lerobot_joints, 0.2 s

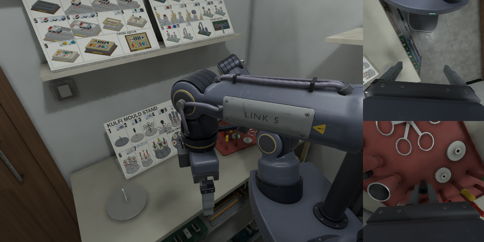R joints 62 36 -46 86 36 52 -98, 41 -680 69, 0 0 -100, 33 94 0, 21. L joints -41 20 0 86 -15 88 43, 377 24 376, 0 0 -100, 0 100 0, 110. Torso joints 587. Base. Camera 424 317 727, -5 -86 -51, -99 11 -9
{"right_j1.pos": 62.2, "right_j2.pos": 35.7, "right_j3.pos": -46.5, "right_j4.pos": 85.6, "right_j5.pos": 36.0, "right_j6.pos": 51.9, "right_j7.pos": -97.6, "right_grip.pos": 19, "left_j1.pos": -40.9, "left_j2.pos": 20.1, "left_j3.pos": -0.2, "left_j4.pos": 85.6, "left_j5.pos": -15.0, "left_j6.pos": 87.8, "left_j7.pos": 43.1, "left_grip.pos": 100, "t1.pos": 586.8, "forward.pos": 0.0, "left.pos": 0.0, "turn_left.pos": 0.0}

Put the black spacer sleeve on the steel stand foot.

{"right_j1.pos": 53.8, "right_j2.pos": 28.6, "right_j3.pos": -52.3, "right_j4.pos": 87.6, "right_j5.pos": 30.5, "right_j6.pos": 56.2, "right_j7.pos": -92.2, "right_grip.pos": 0, "left_j1.pos": -40.9, "left_j2.pos": 20.1, "left_j3.pos": -0.2, "left_j4.pos": 85.5, "left_j5.pos": -15.0, "left_j6.pos": 87.9, "left_j7.pos": 43.0, "left_grip.pos": 100, "t1.pos": 586.5, "forward.pos": 0.0, "left.pos": 0.0, "turn_left.pos": 0.0}
